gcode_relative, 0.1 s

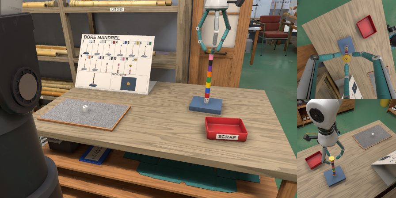R 650 -384 1014, 0 0 -100, -48 88 0, 42, tips 0 -28 200, 24 14 199, -24 14 199. Camera -212 -249 1210, 89 12 -43, 13 -99 -2

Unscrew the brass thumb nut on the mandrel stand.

G91 G1 X0.0 Y0.0 Z0.0 A0.1 B0.0 C-12.5 S42.9
